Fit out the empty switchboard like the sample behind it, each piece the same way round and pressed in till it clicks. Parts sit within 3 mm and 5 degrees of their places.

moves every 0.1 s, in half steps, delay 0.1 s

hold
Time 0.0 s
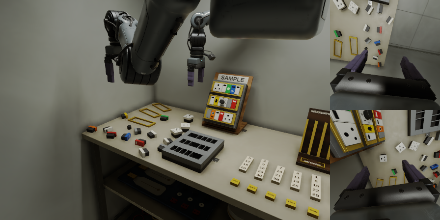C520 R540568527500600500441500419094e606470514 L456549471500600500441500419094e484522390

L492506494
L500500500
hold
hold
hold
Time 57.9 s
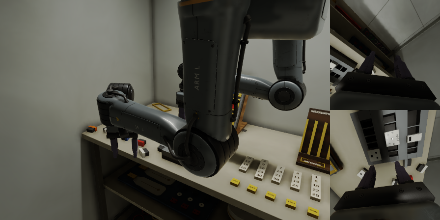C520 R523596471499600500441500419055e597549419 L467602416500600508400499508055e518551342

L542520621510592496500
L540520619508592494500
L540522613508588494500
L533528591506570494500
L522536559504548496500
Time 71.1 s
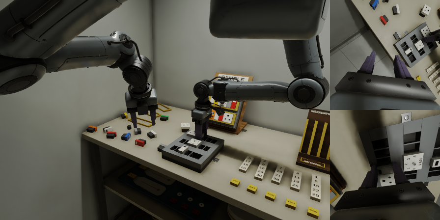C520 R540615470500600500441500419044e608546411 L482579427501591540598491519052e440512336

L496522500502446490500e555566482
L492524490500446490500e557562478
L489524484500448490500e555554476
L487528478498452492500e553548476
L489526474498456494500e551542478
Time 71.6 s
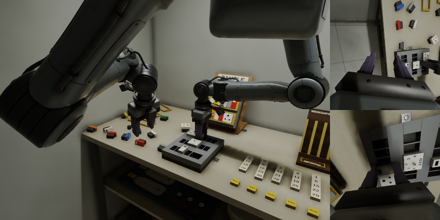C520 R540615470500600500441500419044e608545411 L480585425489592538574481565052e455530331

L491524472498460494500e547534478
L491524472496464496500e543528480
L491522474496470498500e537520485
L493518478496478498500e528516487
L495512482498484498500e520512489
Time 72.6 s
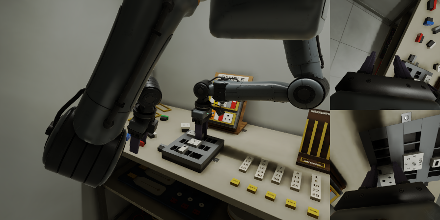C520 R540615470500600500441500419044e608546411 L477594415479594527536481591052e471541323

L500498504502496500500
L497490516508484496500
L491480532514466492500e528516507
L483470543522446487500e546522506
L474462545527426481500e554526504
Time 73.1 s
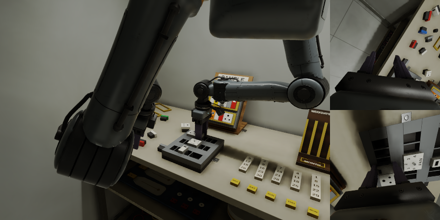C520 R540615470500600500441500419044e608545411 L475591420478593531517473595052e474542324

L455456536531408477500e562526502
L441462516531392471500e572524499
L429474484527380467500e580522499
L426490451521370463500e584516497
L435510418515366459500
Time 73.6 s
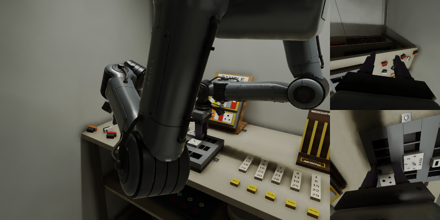C520 R540615470500600500441500419044e608546411 L460582423471591529425460553052e494550325

L452528392509370460500
L472538375503376460500
L494542374499388462500
L510542384495402468500e562494488
L519534401491422474500e541492485
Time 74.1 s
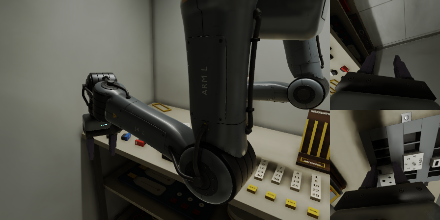C520 R540615470500600500441500419044e608546411 L452591392489599507417494445052e519551326

L518522429493446482500
L513512462496470490500
L506504486498488496500
hold
hold
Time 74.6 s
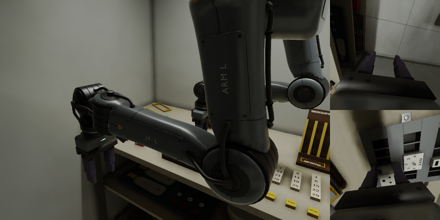C520 R540615470500600500441500419044e608545411 L455595378500600501441500419052e528549325

hold
hold
R500494498500500500511
hold
hold
hold
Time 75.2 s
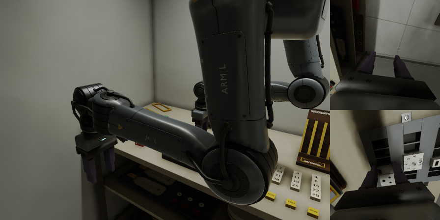C520 R540615470500600500441500419044e608545411 L455595378500600500441500419052e527549324

hold
hold
R500494500
R500480500
R490462502
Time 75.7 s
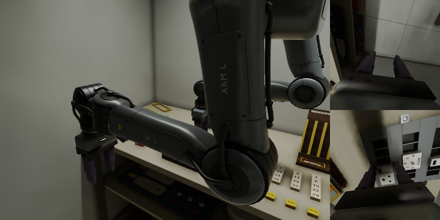C520 R540613469500600500441500419055e608545411 L455596378500600500441500419052e527549324

R474448503
R464448503
R462464503
R472484503
R486494500
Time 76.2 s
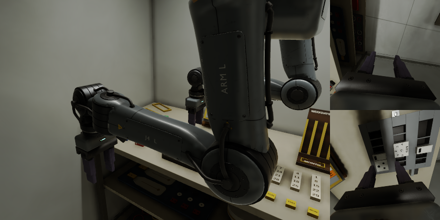C520 R533601470500600500441500419055e604547413 L455595378500600500441500419052e527549324

hold
hold
hold
B501500498
B502502492
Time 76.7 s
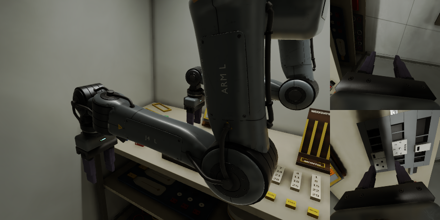C520 R532601470500600500441500419055e603547414 L455595379500600500441500419052e527549324

R500500502 B504504482
L498500498 B506507473
B508509464
B510510456
B513511449
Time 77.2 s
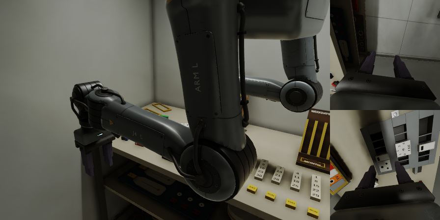C520 R537601471500600500433500425055e602547410 L451596387500600500433500426052e520549326

B515513442
B516514436
B516515431
B517516427
B519517424
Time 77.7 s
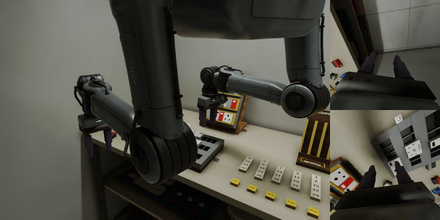C520 R549601473500600500417500444055e597547398 L446596412500600500417500444052e498549335

B520517422
B520517421
B519517421
B519517422
B518517425
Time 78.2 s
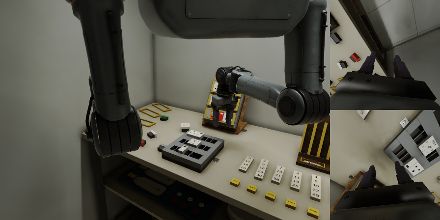C520 R564601470500600500404500471055e587547384 L447596443500600500404500472052e474549354

B517516429
B516515433
B515514437
B514512444
B512511451
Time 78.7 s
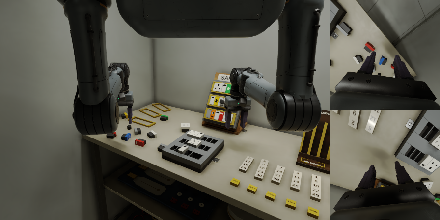C520 R576601464500600500400500497055e575547375 L456596469500600500400500498052e459549377

B510509459
B508508467
B506506475
B503504484
hold
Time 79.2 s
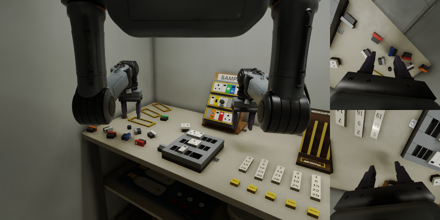C520 R581601461500600500401500511055e568547371 L463595481500600500401500511052e453549391

hold
hold
hold
L484508505500500500503
L464516507502500500500
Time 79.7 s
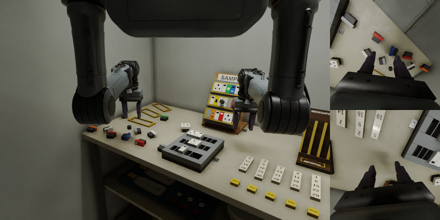C520 R581601460500600500401500511055e568547371 L463596481500600500401500511052e452549392

L438528514
L417538521504502500500
L409544523
L409548521504502500500
L427550519
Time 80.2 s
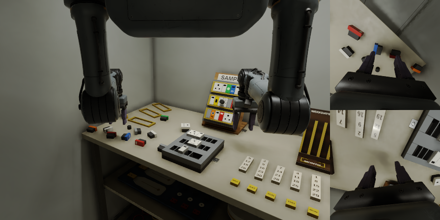C520 R581601460500600500401500511055e568547371 L443606486501600503401501513055e456550394

L450550512
L474540507502500502500
L492526502
L500512498
L500504500
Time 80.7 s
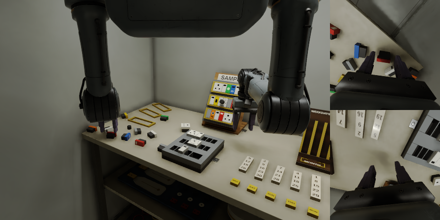C520 R581601460500600500401500511055e568547371 L434616488501600504401500513055e455551399

hold
hold
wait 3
L500508500
L502518500
L502528500
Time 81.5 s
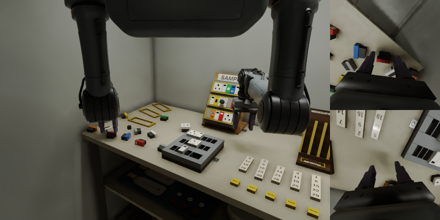C520 R581601460500600500401500511055e568547371 L434617488501600504401500513055e454551399

L500534500
L500528500
L502518502500500500460
L502508502500500500460
L500502500500500500460
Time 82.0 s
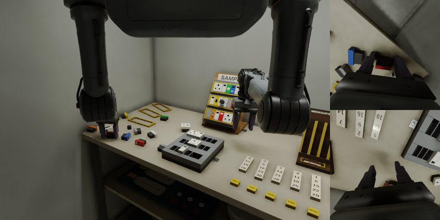C520 R581601460500600500401500511055e568547371 L434624488500600504401500513055e452551400

hold
L500500500500500500461
L500500500
R498500500500500500505 L500498500
R482494503500504502500 L500486500
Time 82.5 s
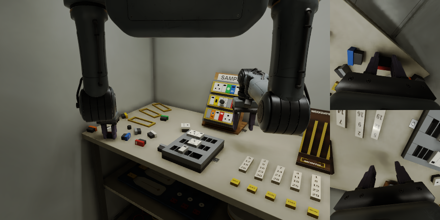C520 R581601460500600500401500511055e568547371 L434625488500600504401500513035e452551400

R460486505500510506500 L502472500502502500500
R426476513502518510500 L510454500508504500500
R398468516502524514500 L524440499518508501500
R385464518505528516500 L554442498540520503500
R381462518505530516500 L586450495562530502500
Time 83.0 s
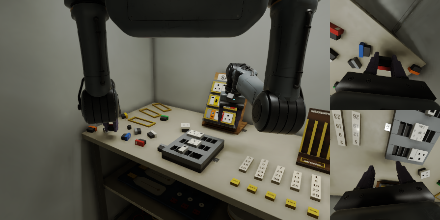C520 R563595463492600502404491527060e565547371 L438613489500599516402497518035e456550394

R386464516505528516500 L608456492576538495500
R391464518506526514500 L618458494580546491500
R393464520508526514500 L626454494582550487500
R391464522508528514500 L630450487583554479500
R387462522509528516500 L631450479581558473500
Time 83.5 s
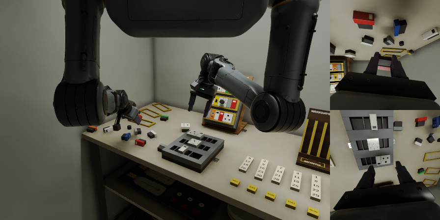C520 R531585468481597512416477550060e567549375 L469600487525564573415479548035e455538363

R381460524511528516500 L633450475579560469500
R391468524508526514500 L611456474565554470500
R407482523508522510500 L577468479545540476500
R431498518506516508500 L542484487525524485500
R464510511 L518494493510512494500
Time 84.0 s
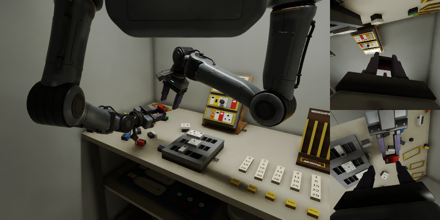C520 R502577474475593526434464566060e574551393 L497589481568508573434463566035e440539368

R486512504502502502500
hold
L500502500
hold
hold
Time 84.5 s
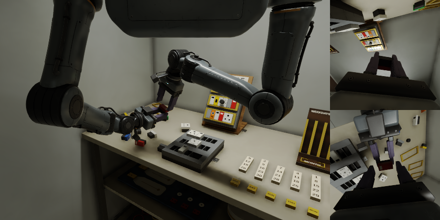C520 R499579475474593527436463567060e574551397 L499589480571505570436463567035e438541370

hold
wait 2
R498506502
R496512504498500500500
R494518506
R492520506
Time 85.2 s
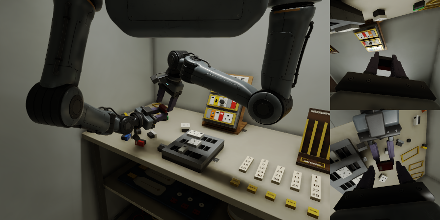C520 R499580476474593527436463567060e572551397 L499589480571505570436463567035e438541370

R494518504
R498512504500502500460
R500506502500502500460
R500500500500500500460
R500500500500500500460
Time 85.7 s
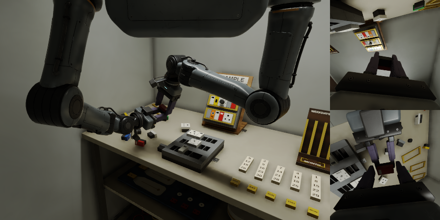C520 R498584477475593527436463568056e571551397 L499589480571505570436463567035e438541370

R500500500500500502460
R500500500500500502490
R498500500500500500490 L500500500502500498517
R500500500500500500490
hold
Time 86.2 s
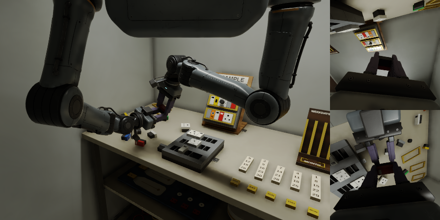C520 R498584477474593527436463567044e571551396 L498589480571505570436463567035e438541370

L500498500500500500500
hold
hold
L498500498
L492500490
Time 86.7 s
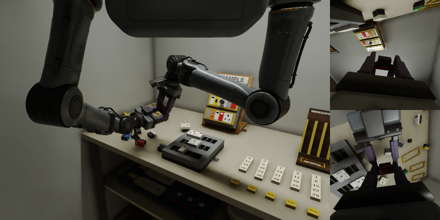C520 R498584477474593527436463568044e571551396 L499589481571505570436463567052e438541370

R500498498500498500500 L481500481
R504496492500492498500 L465500475498498500500
R509494482498484496500 L455498480494496502488
R523504461494460492500 L459502517484494509500
R532514443492434488500 L466508563477490515500
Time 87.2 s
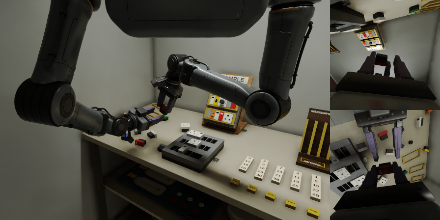C520 R499583475474593524432464563044e570551394 L491589476570507571435463567052e435537366

R542528431491414482500 L472510603469488521500
R549538422495404478500 L476514623461486523500e517540571
R551542422499400478500 L468522629453484530500e513544596
R553540422501398476500 L460530617443484534500e492538620
R550538428505402478500 L443540600435484540500e473528645
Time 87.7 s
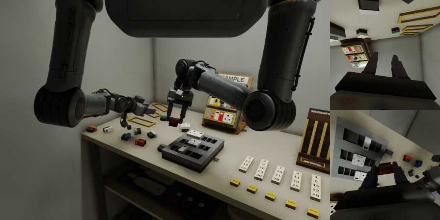C520 R511591455481598500402481493044e564549377 L483593503556544570434473570040e437545381

R546538436507410482500 L429548581430484546500e484518667
R540542447508424486500 L416554545422486551500e514506672
R531548459508440490500 L406558507420488553500e546492665
R517542475504464496500 L415562481432494544500
R506532488502486500500 L437564466449498534500
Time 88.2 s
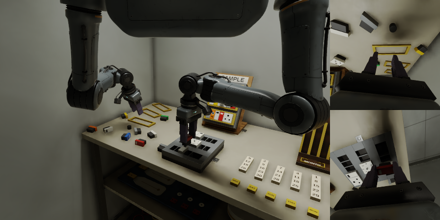C520 R522603439500600499436499423044e583548375 L462606521517595526431493572040e438549425

R498518494 L463554469469500519500
R500506498500500500500 L483538485486500508500
L498522494
hold
hold
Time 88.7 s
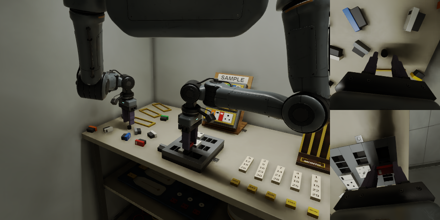C520 R523608438500600500441500419044e587548376 L453618516500600501431499572040e439546436

hold
hold
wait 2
R500506500 L500508500
R502510500 L500516498498500500500
R502514500 L500522498
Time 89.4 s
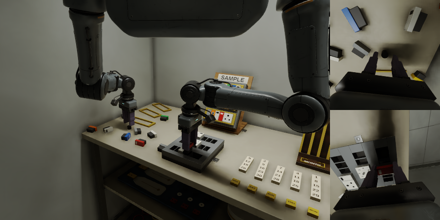C520 R523609437500600500441500419044e587548377 L453619516500600501431500572040e438546436

R500518502 L500526500500502500460
R500524502 L498522500
R500526500 L498514500500500500500
R500528500
R500532500 L500502500
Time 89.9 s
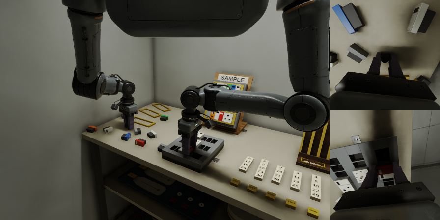C520 R523614438500600500441500419044e589548379 L453624516500600500431500573021e435545437

R500532500
R500530500
R500526498
hold
R500518498
R500510500
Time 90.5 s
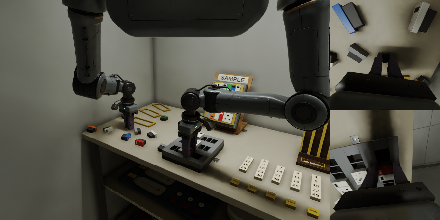C520 R523615438500600500441500419044e590548381 L453624516500600500431500573020e435545437

R500504500
R500498500
R500496500
hold
hold
R500496500500500498511 L502488498
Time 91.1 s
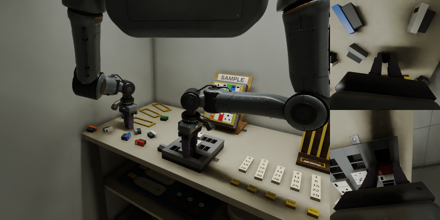C520 R523615438500600500441500420044e590548381 L453624516500600500431500573020e435545437

L502474498
R500496500500500500500 L506458498500496500500
L516446489500492500500
L539452471498480500500
L560464452498464500500
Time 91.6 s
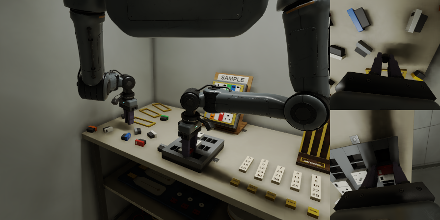C520 R523615438500600500441500420044e590548381 L455615514500600501429500570020e442547435

L580476437500454500500
L591484427500448500500
L595486425498444500500
R500498500 L597486425498444500500
R502486500 L597488425500444500500
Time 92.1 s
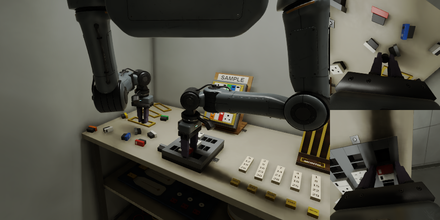C520 R523614438500600500441500420055e590548381 L476608497500600500406500533020e458551416

R502472496 L595488425500444500500
R511458482 L593486425500446498500
R531450463e506484442 L595486427500446498500
R554462436 L597488425500444500500
R565476422 L597486425500444500500e496500498
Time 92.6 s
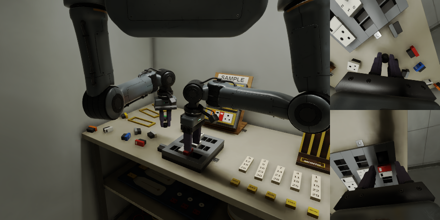C520 R527605433500600500441500419055e589546372 L503604476500600500402500480020e455551403

R556488432 L596488429500446498500e504500506
R538494455 L592492433498448498500e506500512
R517498479 L566506448498458500500
L547518462500470500500
L523524479500484498500
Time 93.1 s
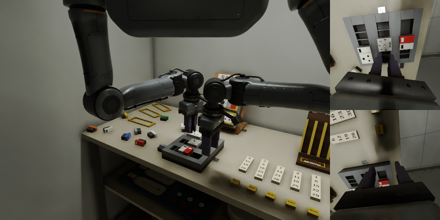C520 R539602418500600500441500420055e605538362 L528602457500600500423500436020e455551406

R498500500 L508522494
L502514500
hold
hold
hold
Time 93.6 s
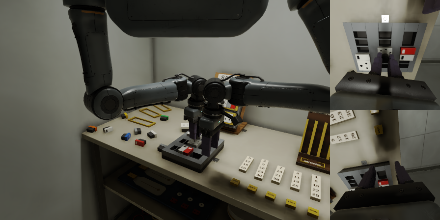C520 R539602418500600500441500420055e605538362 L531607454501600500428500431020e454551408

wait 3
L498504502500500502500
L496510502
L498512502
L500512500
L500512500
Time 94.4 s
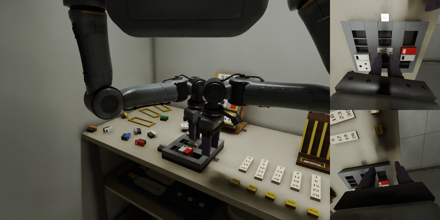C520 R539602418500600500441500420055e605538362 L531608455500600500428500431020e454551409

L500512500
hold
hold
hold
L498516500
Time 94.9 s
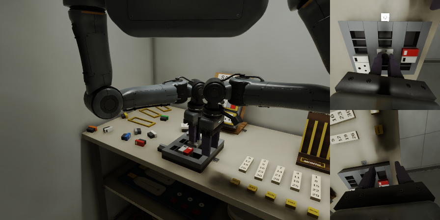C520 R539602418500600500441500420055e605538362 L531611455500600500428500431020e454551409

L498530500
L498528500
hold
L498514500
L498504500
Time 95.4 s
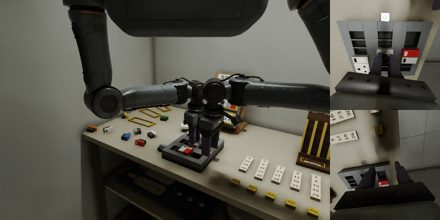C520 R539602418500600500441500420055e605538362 L531612455500600500428500431020e454551410

L498502500
hold
R500500500
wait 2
L498498500
L498496500
hold
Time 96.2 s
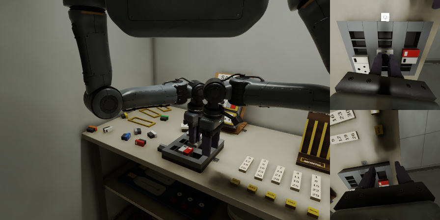C520 R539602418500600500441500420055e605538362 L531612455500600500428500431020e453551410

hold
L498494500500500500516
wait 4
L502500500
L502494500
L500482500
